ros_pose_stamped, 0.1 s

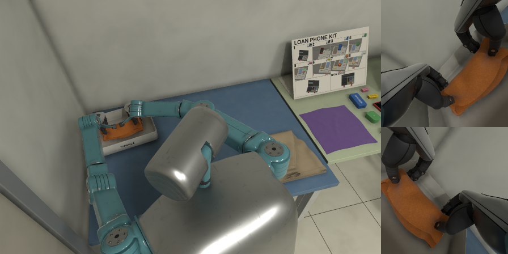R 742 -7 855, 14 -3 -99, 99 -5 14, 17, tips 16 29 125, 21 61 126, 4 61 126. L 768 130 855, 13 -3 -99, -94 32 -14, 16, tips 15 -27 125, 22 -58 126, 4 -57 125. Base. Camera -181 181 1781, 59 -32 -75, -53 -85 -6
right_pose: {position: {x: 0.7422, y: -0.0067, z: 0.8555}, orientation: {x: 0.724, y: 0.686, z: 0.041, w: 0.057}}
right_gripper: {position: 0.0168}
right_thumb: {thumb_x: 0.0159, thumb_y: 0.0290, thumb_z: 0.1250}
right_index: {index_x: 0.0211, index_y: 0.0606, index_z: 0.1261}
right_middle: {middle_x: 0.0039, middle_y: 0.0609, middle_z: 0.1258}
left_pose: {position: {x: 0.7685, y: 0.1299, z: 0.8547}, orientation: {x: -0.581, y: 0.811, z: -0.050, w: 0.047}}
left_gripper: {position: 0.0159}
left_thumb: {thumb_x: 0.0146, thumb_y: -0.0266, thumb_z: 0.1249}
left_index: {index_x: 0.0216, index_y: -0.0577, index_z: 0.1255}
left_middle: {middle_x: 0.0044, middle_y: -0.0573, middle_z: 0.1254}
base: {forward: 0.0000, left: 0.0000, turn_left: 0.000}

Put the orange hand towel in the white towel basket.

right_pose: {position: {x: 0.7417, y: -0.0074, z: 0.8553}, orientation: {x: 0.724, y: 0.686, z: 0.041, w: 0.058}}
right_gripper: {position: 0.0018}
right_thumb: {thumb_x: 0.0152, thumb_y: 0.0320, thumb_z: 0.1241}
right_index: {index_x: 0.0211, index_y: 0.0595, index_z: 0.1254}
right_middle: {middle_x: 0.0039, middle_y: 0.0600, middle_z: 0.1248}
left_pose: {position: {x: 0.7676, y: 0.1298, z: 0.8541}, orientation: {x: -0.581, y: 0.811, z: -0.050, w: 0.047}}
left_gripper: {position: 0.0009}
left_thumb: {thumb_x: 0.0153, thumb_y: -0.0294, thumb_z: 0.1241}
left_index: {index_x: 0.0210, index_y: -0.0567, index_z: 0.1252}
left_middle: {middle_x: 0.0044, middle_y: -0.0573, middle_z: 0.1251}
base: {forward: -0.0002, left: -0.0001, turn_left: 0.000}
